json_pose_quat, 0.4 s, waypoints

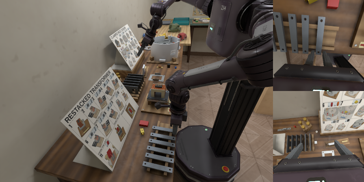R 500 -271 245, 48 -13 -87, -27 -96 0, 110. L 356 266 36, -1 0 -100, -28 -96 0, 28. Base. Camera 514 775 629, 3 -82 -57, -100 0 -6
{"right": {"position": [0.500, -0.271, 0.245], "rotation": [0.034, 0.957, -0.133, 0.257], "gripper": 0.110}, "left": {"position": [0.356, 0.266, 0.036], "rotation": [0.001, 0.990, -0.142, -0.003], "gripper": 0.028}, "base": [0.000, 0.000, 0.000]}

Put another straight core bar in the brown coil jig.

{"right": {"rotation": [0.033, 0.957, -0.133, 0.257]}, "left": {"position": [0.356, 0.266, 0.032], "rotation": [0.002, 0.990, -0.142, -0.002], "gripper": 0.000}}
